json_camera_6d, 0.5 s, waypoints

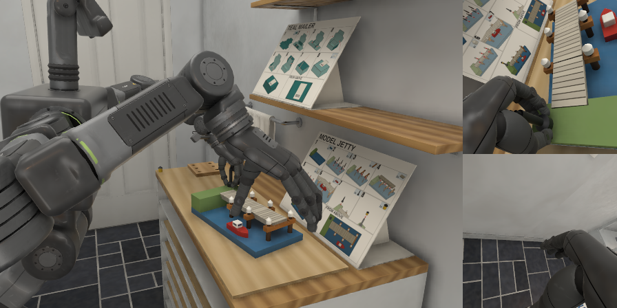R 64 90 564, 0 96 27, 97 7 -24, 96, tips 15 -12 123, 21 106 124, 4 106 125, -13 107 122, -28 104 102. L -3 100 1289, -1 96 28, -88 -14 45, 15, tips 16 -32 124, 25 -62 125, 6 -62 125, -10 -41 56, -22 -42 51. Base. Camera 1295, 0 -96 -27
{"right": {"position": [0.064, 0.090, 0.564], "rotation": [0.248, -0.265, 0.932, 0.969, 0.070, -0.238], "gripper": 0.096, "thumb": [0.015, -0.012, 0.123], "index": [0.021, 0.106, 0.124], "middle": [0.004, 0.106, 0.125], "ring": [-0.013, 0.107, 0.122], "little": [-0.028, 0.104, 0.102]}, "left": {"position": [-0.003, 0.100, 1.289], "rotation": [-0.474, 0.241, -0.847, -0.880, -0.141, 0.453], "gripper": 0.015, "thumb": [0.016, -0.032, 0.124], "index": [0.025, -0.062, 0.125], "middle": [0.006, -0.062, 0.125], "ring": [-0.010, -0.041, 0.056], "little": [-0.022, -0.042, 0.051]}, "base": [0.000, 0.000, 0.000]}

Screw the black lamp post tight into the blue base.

{"right": {"position": [0.064, 0.090, 0.564], "rotation": [0.248, -0.266, 0.932, 0.969, 0.069, -0.238], "gripper": 0.096, "thumb": [0.015, -0.012, 0.123], "index": [0.021, 0.106, 0.124], "middle": [0.004, 0.106, 0.125], "ring": [-0.013, 0.107, 0.122], "little": [-0.028, 0.104, 0.102]}, "left": {"position": [-0.003, 0.098, 1.289], "rotation": [-0.954, 0.081, -0.290, -0.301, -0.272, 0.914], "gripper": 0.000, "thumb": [0.016, -0.050, 0.118], "index": [0.023, -0.053, 0.122], "middle": [0.005, -0.053, 0.121], "ring": [-0.010, -0.043, 0.056], "little": [-0.022, -0.042, 0.051]}, "base": [0.000, 0.000, 0.000]}
